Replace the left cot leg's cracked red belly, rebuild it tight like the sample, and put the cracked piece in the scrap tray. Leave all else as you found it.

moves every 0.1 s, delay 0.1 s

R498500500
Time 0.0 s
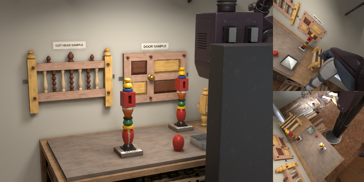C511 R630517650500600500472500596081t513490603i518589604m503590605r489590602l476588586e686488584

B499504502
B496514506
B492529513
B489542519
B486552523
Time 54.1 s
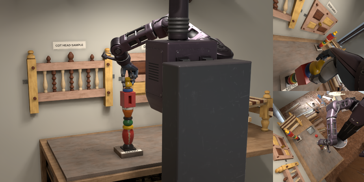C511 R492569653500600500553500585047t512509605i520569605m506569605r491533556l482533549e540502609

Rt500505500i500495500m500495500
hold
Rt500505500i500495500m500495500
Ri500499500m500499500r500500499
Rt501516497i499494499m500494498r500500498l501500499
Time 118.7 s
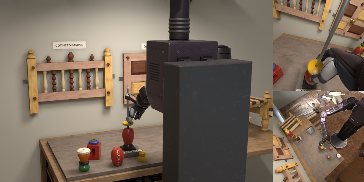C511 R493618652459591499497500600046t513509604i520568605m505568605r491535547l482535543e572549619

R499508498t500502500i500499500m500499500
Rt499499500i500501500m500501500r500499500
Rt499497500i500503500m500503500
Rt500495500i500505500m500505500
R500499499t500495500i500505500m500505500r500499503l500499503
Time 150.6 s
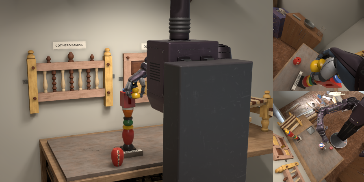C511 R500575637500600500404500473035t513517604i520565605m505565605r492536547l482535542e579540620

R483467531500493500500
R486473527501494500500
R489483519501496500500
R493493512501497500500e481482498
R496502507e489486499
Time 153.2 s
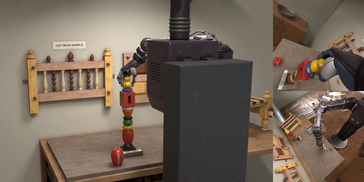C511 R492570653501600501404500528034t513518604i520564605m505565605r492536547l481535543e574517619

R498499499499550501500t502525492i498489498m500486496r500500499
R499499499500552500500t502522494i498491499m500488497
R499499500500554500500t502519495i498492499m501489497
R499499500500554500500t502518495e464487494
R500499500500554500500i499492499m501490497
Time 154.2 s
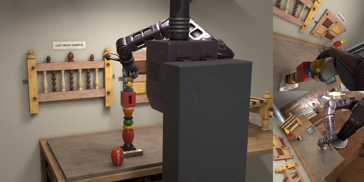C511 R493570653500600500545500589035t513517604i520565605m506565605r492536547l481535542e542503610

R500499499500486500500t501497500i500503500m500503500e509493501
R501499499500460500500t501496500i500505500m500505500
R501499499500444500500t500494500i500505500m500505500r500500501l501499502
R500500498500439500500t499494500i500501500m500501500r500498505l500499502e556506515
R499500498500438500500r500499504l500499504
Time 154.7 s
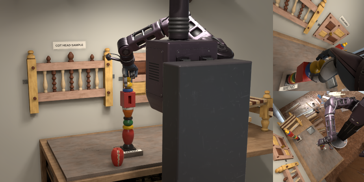C511 R492570653500600500501500600047t514511605i520570606m505570605r492536547l482535543e556501613

R499500498500437500500t499499500i500499500r500498506l501498504
R498499499500442501500t499501500r500499504l501499504e537518508
R498499498501447501500r500499504l501499503
R498498498501451501500e519534509
R498499498500451501500l500500501e512550511
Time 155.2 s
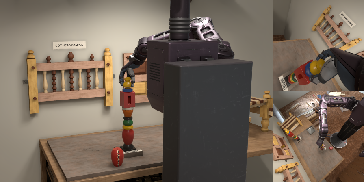C511 R492570652501600500418501557048t513509605i520569606m505569605r492534555l482533549e573512618

R500500499500450501500t500502500i500498500m500498500l500500501e499553510
R501501499500446500500t500505500i500495500m500495500
R500500498501443500500t500505500i500495500m500495500
R498499496500457501500t500505500i500495500m500495500
R498499497500481501500t500502500i500498500m500499500
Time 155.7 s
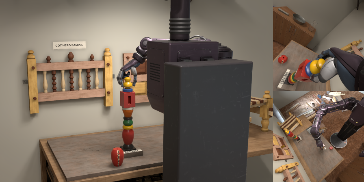C511 R492570652500600500404500472039t513513605i520565606m505565605r492534556l482533550e564529620

R500499499501513499500t501516497i499493499m500493498r500500498l500500499
R501499500501540499500t502529492i499487497m499488496l500500498
R501499499501553500500t503532490i498484496m499485495r500500497l501500498
R500499498500554501500t503529491i498484496m500485495l501501498e525472497
R498499498500552501500t503523494i498487498m500487497r500500498l501501498
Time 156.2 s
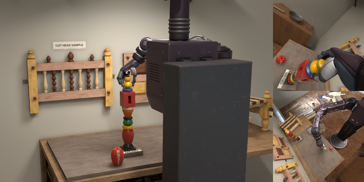C511 R492570653501600500401501515034t512516604i520563605m505563605r492534553l482533548e574523620

R498499499500551500500t502518496i499490498m500490498r500500498l500500498
R499499499500552500500t502513498i499493499m500493499r500500498l500500498e490481497
R500499499500555501500t502510499i499495499m500495499r500500498l500500498
R500500500500559501500t502507499i499496499m500496499r500500498
R500500499500561500500t501506499i499497499m500497499r500501498l500501499e454478492
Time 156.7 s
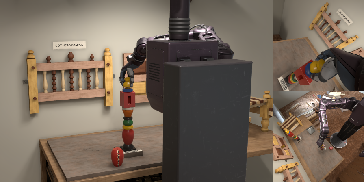C511 R492570653500600500449500586036t512514605i520563605m505563605r492533550l482533545e568514619

R499500498500562500500t501505499r499501500e441466483
R500499498500562499500t501507499l500500501e435468477
R501499498500560500500t502513498i499494499m500494499r500501501l500500501e437480475
R500499498500541500500t502520496i499490499m500491498r500501500
R500498499501519500500t502523495i499488498m500489497r500501499l500501499
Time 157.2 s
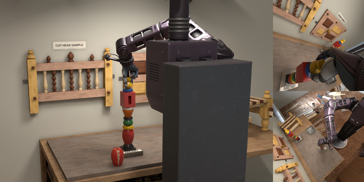C511 R492570653500600500546500589036t513514604i520563605m505563605r492535550l482534545e541503609

R501499499t502521495i498489498m500490497r500501498l500501498
Rt502517496i498491498m500491497
R500499498500500500500t502513498i499493499m500493499r500501498
Rt502511498i499494499m500495498
Rt501506499i499497499m500497499e499497498
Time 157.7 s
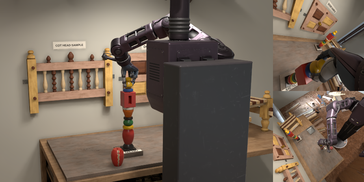C511 R493570653500600500553500585035t512515604i520562605m505563606r492536547l482535543e540503609

R500499498500497500500t500501500i500499500m500499500r500500501
R500499499500486500500t500499500i500502500m500502500
R500499499500465500500t500497500i500504500m500504500
R500499499500448500500t499495500i500506500m500506500r500500501l500500501e547497514
R500499499500440500500r500500503l500499503
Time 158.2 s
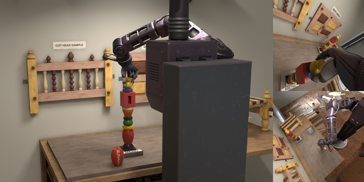C511 R492570653500600500525500597042t513512605i520566605m505566605r492536548l482535543e550500611

R500500499500439500500t500498500m500502500r500498504
R499500498500438500500r500499503l501498504e547511509
R498499497500441501500t500501500l500500502
R497498498500446501500r500500502l500500501
R498498499501450501500l500500501e523535511
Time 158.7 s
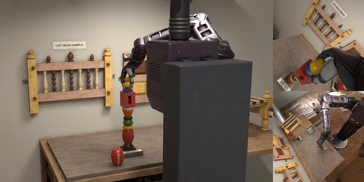C511 R492570652501600499432501573048t512509605i520569606m505569605r492535552l482534548e570507616

R498499499501451501500r500500502e516549512
R500500499500450501500l500500501e504557511
R501501499500447500500t500505500i499495500m500495500r500499502l501499502e487550507
R500501498500443500500
R498499496501451501500t500505500i500495500m500495500
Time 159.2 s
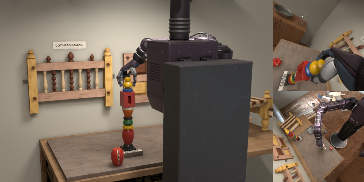C511 R492570653501600500400501497042t512512605i520567606m505567605r492534555l482533550e568529621

Rt500502500i500499500m500499500
R499499498501503500500t501515497i500493499m500493498r500500498l500501499e504496500
R501499499500533499500t502528492i499487497m500487496l500500498e528489501
R502499500500551499500t503533489i498484496m500483494r500500497
R501499499500555500500t503528491i498486497m500485495l501500498
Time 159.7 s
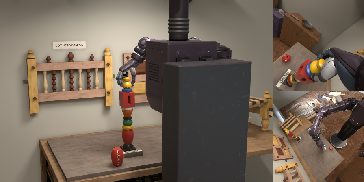C511 R492570652501600500400501491035t512516604i520563605m505564605r492534554l482533549e572527620

R498499498501552501500t503526492r500500498l501500498e514470496
R497499498500551501500t503521495i499489498m499488497r500500498
R499499499500551500500t502515497i499492499m499491498r500500498l500500498
R500499500499554500500t502511498i499494499m500493499r500500498l500500498
R500499500500558500500t502508499i499496499m500495499r500500498
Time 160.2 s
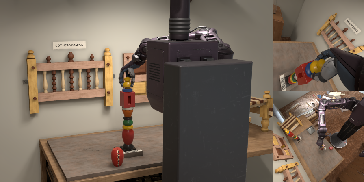C511 R492570652501600500429501570035t512515604i521563605m505564605r492534551l483533546e572514619

R499499499500562500500t502506499i499497499m500496499r500501498l500501499e459485495
R499500498500562500500i499498500e446473487
R500500498500562500500t501510499i499496500m500494499e438468479
R501499499501562500500t501514497i499493499m500493498e435476475
R500498498501547500500t501507499i500497499m500497499e451491481
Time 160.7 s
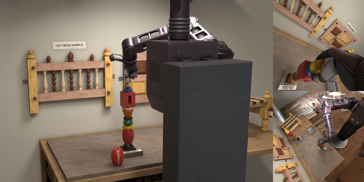C511 R492570653500600499524501597036t513515604i520563605m505563605r492534549l482534545e547503612

R499498498500521500500t500499500i500501500m500501500
R501498499500490500500t500497500i500503500m500503500
R501499500500462500500t501495500i500504500m500504500e530489506
R501499498500445500500i500504500m500504500e546493511
R500499498500439500500e554504515
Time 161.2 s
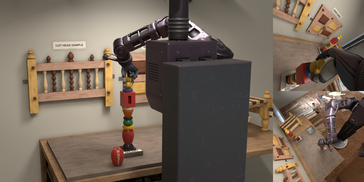C511 R492570653500600500522500597044t513510604i520567605m505567605r492534549l482534545e551500612

R499500498500438500500t500499500r500500502l500500501
R498500499500438500500l500499503
R498500498500441500500i500501500r499501504
R498499498500446501500r499500503
R498499498501451501500r500500503l500500501
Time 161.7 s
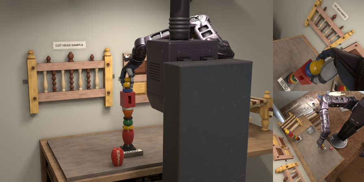C511 R492570652501600499429501571047t513509604i520569605m505569605r492535552l482533547e571508617

R498499499501452501500l500500501e512547510
R499500498500450501500t500502500i500499500m500499500r500499502l500500502e501554509
R501501499500446500500t500506500i500495500m500495500
R500500498500443500500
R498499497500454501500t500505500i500495500m500495500
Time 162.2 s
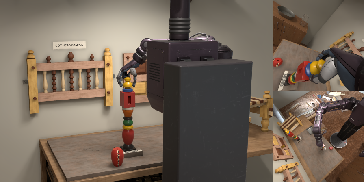C511 R492570653501600500400501493041t513512604i520566605m505566605r492534555l482533549e568528621

R498499496500474501500i499498500m500499500
Rt501517497i499493499m500493498r500501499l501500499
Rt502530491i498487497m500487495r500500497l501500498
Rt502533488i498484496m500484494
Rt501529491i499485497m500486496r500500498l501500498
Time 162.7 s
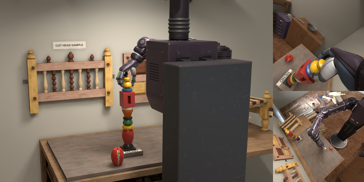C511 R492570652500600499408499461034t514516604i520563605m505564605r492534553l482533548e562530620

Rt501527492m500485496r500500498l501500498
R498499498t500522494i499488498m500488497r500500498
Rt500516497i499492499m500491498r500500498l500500498
Rt499512498i499494499m500493499r500500498l500500498
Rt499509498i499495499m500495499r500500498
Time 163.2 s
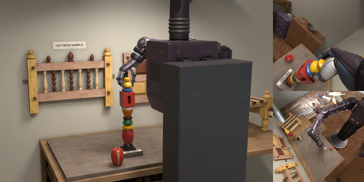C511 R492570652500600500408500461035t513515605i520563605m505564605r492534550l483533545e561530620

Rt499507499i500497500m500496499r500501498l500501499
Rt499506499i500498500m500497499r500501499
Rt499508499i500497500m500496499r500502500l500501500
R499499499501502500500t499511498i499496499m500495499r500501500l500501500
R499499499501509500500t500512498i499495499m500494499r500501499
R499499499500529499500l500501499
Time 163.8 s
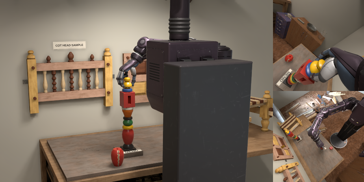C511 R492570652500600500407500463036t513514604i520563605m505564605r492535549l482534544e563530620

R500499499500547499500t501514498i500495499m499493498e537485500
R500499499500554500500r499501499
R500499498500553501500
R499499498500552501500t501512498e505470496
R499499499500552501500t501511498m500494498
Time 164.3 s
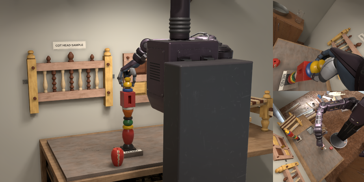C511 R492570652501600500407501538036t512515605i521562605m505564605r491536547l482535543e575519619

R499499499500552501500i499496499
R500499500500557501500m500495499
R500499500500560500500t502512498m500494499
R499500499500562500500t502515497i499494499m500492498e451480491
R499500498500562500500t502517497i499493499e440470482
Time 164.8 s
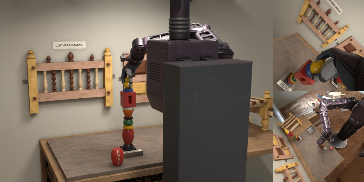C511 R492570653500600500476500597036t512515605i520563605m505564605r491536547l482535543e561511617

R500500498500562499500m500491498e433469474
R500499498500553500500t501510499i499496500m500495499e441481475
R500498498500530500500t500501500i500499500m500499500
R500499499500500500500t500498500i500502500m500502500
R501499499500470500500t500496500i500504500m500504500
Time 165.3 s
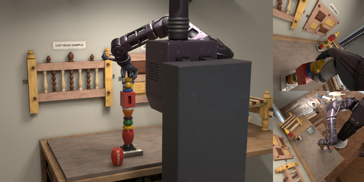C511 R492570653500600500551500586037t512514605i520563605m505565605r491536547l482535543e541502609

R501499499500449500500t500496500i500505500m500504500e545496513
R500499498500440500500i500503500e557506517
R499500498500438500500t500498500i500502500r500500501l500499502
R498500499500438501500r500498505l500499503
R498499499500440501500r500499504l501498503
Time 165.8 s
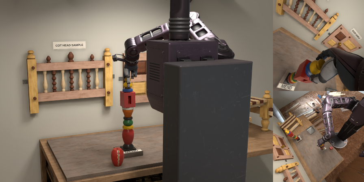C511 R492570653501600499467501595046t512510605i520568605m505569605r491536548l482534544e564505616

R498498498501445501500r501497504l501499504
R499498498501450501500r500498503
R498499498500451501500l500500503e512538509
R498499499500450501500e504551509
R500500499500447500500t500504500i500495500m500495500r500501502e488550507
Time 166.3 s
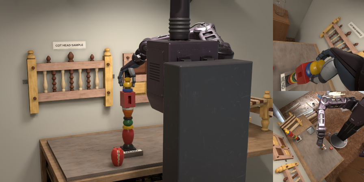C511 R491570652501600500406501533047t512509605i520568605m505569605r491533554l482533549e574520620

R501501499500444500500
R499500497500449501500t500505500i500495500m500495500
R498499496501470501500t500505500m500497500
R499499497501500500500t501511498i499495499m500495498r500500499e502496500
R501499499501530499500t502524494i498489498m500489497r500500497l500500498e528489501
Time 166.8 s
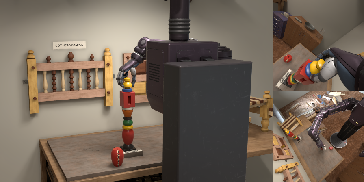C511 R491570652500600499407499464038t513513605i520563605m505563605r492534556l482533550e563530620

R502499500501549499500t503533489i498484496m499484494l501500498
R500499499501555500500t503529491i499486496m499486495r500500497
R498499499500553501500t502526493i499486497m499486496l501501498e515469496
R497499499500552501500t502521495i499489498m500489497r500500498
R499499499500551501500t501516497i499492499m500492498r500500498l500500498e493467494
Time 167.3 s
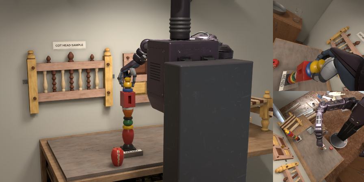C511 R492570653501600500409501541035t512515605i520562605m505563605r492534552l482534547e574518619

R500499499500553501500t501511498i499494499m500494499r500500498l500500498
R500499499500557500500t501509498i499496499m500495499r500500498
R500499499500561500500t502507499m500496499r500501498l500501498e460487495
R499499499500562500500t502506500i499497500r500501499l500501499e448479488
R500499499500563500500t502511499i499495500m500494499r500501500e441478483
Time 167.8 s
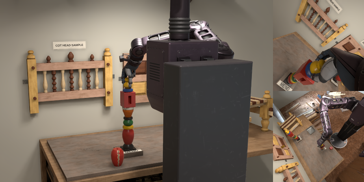C511 R492570653500600500480500598036t512514604i520562605m505563605r492534549l482534544e559508616

R500499498500562500500t502517497i499492499m500492498r500501500e437483478
R500499497500550500500t502520495i499491498m500491497r500501499e448490479
R499499497500527500500t502517497i499492499m499492498l500500499
Rt502514498i499494499m499493499
Rt502512498m500494499r499501499
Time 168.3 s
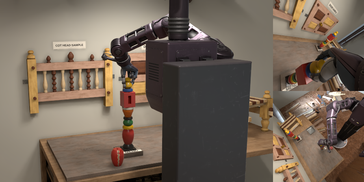C511 R492570653500600500553500585035t512514605i520562606m505563605r492535548l482535543e540503609

R501499498t501510499i500495499m500495499
Rt501508499i500496499m500496499
Rt500506499i500497499r500500501l500500501
hold
R501499499t500508499i499496500
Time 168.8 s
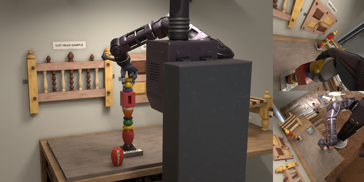C511 R492570653500600500553500585037t513513605i520562605m505563605r491536548l481535544e540503609

Rt501513498i499494499m500494498
Rt501518497i499492499m500492498
Rt501517497r500500499l501500499
Rt501516497
Rt501511498i499495499m500494499l500500499
R500499498500498500500t500504500i500498500m500498500l500500501
R500499498500493500500t500499500i500501500m500501500r500500501
R499499499500474500500t500497500i500503500m500503500l500500501
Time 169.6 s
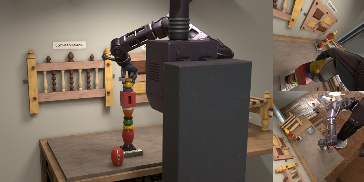C511 R492570653500600500552500586037t513513605i520562606m506563606r491536548l482535544e541502609

R499500498500454500500t499496500i500505500m500505500
R500500498500442500500t499496500i500506500m500505500r500499502l500499502e552499514
R500499498500439500500t499498500r500498503l501499503
R500499499500438500500r500500502l500500503
R499499499500439501500t500501500r500500502l501499504e543514509
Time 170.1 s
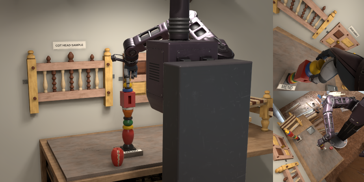C511 R492570653501600499473501596048t513509605i520569606m506569606r491534551l482534546e563503615

R498499498500445501500
R498499498501451501500r500500502
R498499498501453501500e519538510
R498500499500452501500r500500502e510552511
R500500499500449500500t500504500i500496500m500495500r500499502e497555509
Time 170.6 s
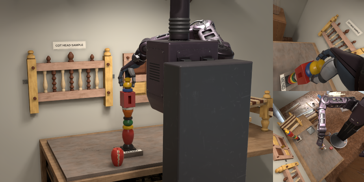C511 R492570652500600500408500540047t513509605i520570606m506569606r492535553l482533550e574518619

R500501499500445500500i500495500
R499500497501443500500t500504500i500495500m500494500
R498499496501461501500t500505500i500496500
R499499496501487500500t500508499i499496500m500496499
R501499499501519499500t501522495i499491498m499491497r500500498l500500498
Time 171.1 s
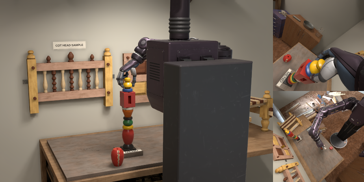C511 R492570652500600499407499464038t513513605i520564606m505563606r492534555l482533550e563530620

R501499500501543499500t503532489i498485496m499486494e536485499
R501499500500555500500t503526492i499488497m500488496r500500497l501500498
R499498498500554501500t503521495i499491498m500490497l501501498
R498498498500552501500t502516497i499492499m500492498r500500498
R498498498500551501500t502512497i499495499m500494498r500500498l500500498
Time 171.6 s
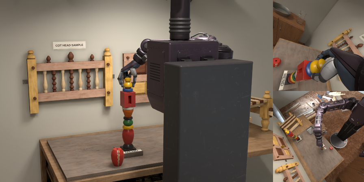C511 R492571652501600500406501535035t512515604i520563605m505563605r492534552l483533547e575520620

R499498499500552501500t501508499i499497500m500496499r500500498l500500498
R500499499500556500500t501506499i499498499m500497499r500500498
R500499499500560500500t502508499i499496499m500496499r500501498l500501498
R499499499500562500500t502513498i499494499m500494499e452479492
R499499499500562500500t502519496i499491499m500491498r500501499e441468483
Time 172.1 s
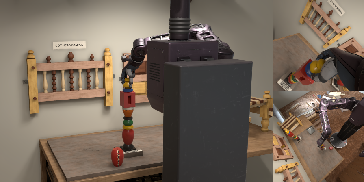C511 R492571653500600499472500596037t512514604i520564605m505564605r492534549l482534544e563512618

R501499498500562499500t502522495i499490498m500489497r500501499l500501499e434468476
R501498498500558499500t502515497i499493499m500493498e439483476
R500498498500536500500t501504500i500498500m500498500l500499500
R499498499500507500500t500498500i500502500m500502500r500499501l500499501
R501498499500475500500t500496500i500504500m500504500e518490503
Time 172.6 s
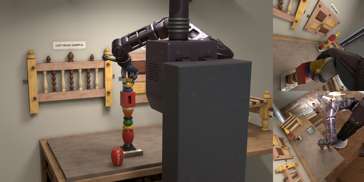C511 R492571653500600500551500586037t512514605i520564605m506564605r492535548l482534543e542503610

R501499499500453500500t500496500i500505500m500505500
R500500498500441500500i500503500e552500514
R499500498500438500500
R499500499500438500500r500500503l500500501
R499499498500439500500t501500500i500501500l501498503
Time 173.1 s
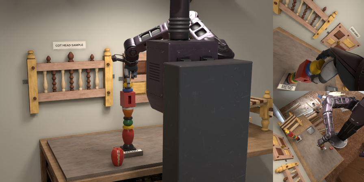C511 R492571653500600499471501596046t512510605i520568605m506569605r492534549l482534544e563504615

R499499498501444501500l501499504e533518507
R498499498501450501500r500500502
R498499498500451501500l500500502e516540510
R498499499500450500500r500500502e508556511
R500500500500448500500t500505500i500495500m500495500r500500503l500500502
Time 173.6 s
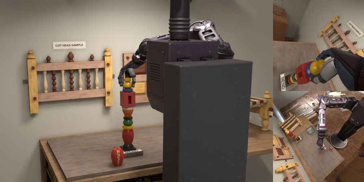C511 R492570652501600500407501536047t513510605i520569605m506569605r492534553l482533548e574519620

R501501499500444500500
R499500496500446501500t500505500i500495500m500495500
R498499495501464501500i500499500m500498500
R498499497501484501500t501517497i499493499m499492498r500500498l500500498
R500499498t502530491i499487497m499487495
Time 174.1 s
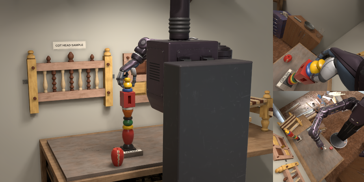C511 R492570652500600500407499462038t513513605i520564605m505564605r492534555l482533550e562530620

Rt501525493i499489498m500488496r500500497l501500498
Rt501521495i499489498l501501498
Rt501518496i499490499m500489498r500500498
Rt500516497i499492499m500491498r500500498l500500498
R499499498500501499500t500511498i499494499m500493499r500500498l500500498
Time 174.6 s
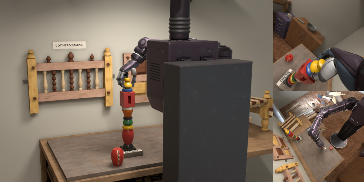C511 R492570652499600500408499461035t513516605i520563605m505564605r492534552l483534547e562530620

R500499499500503499500t500509498i499496499m500495498r500500498
R500499499500514500500t500507499i499497500m500496499r500500498l500500498
R500499500501535500500t500507499i500498500r499501498l500501499
R500499499501550500500t501511498i499496499m500495499
R500499498500554500500t501514498i499495499m500493499l500501499e529476497
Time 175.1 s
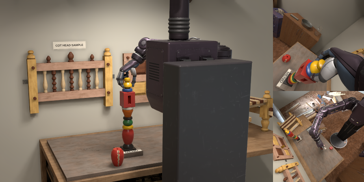C511 R492570653501600500400501491036t512514605i520563605m505564605r492535549l482534544e572527620

R499499498499552501500t501515497i499494499m500493498r500501499
R498499499499551501500t502517497i499493499m500491498
R499499499500552500500t502516497r500501499
R499499499500554500500t502515497m500492498
R500499500500558500500i499494499
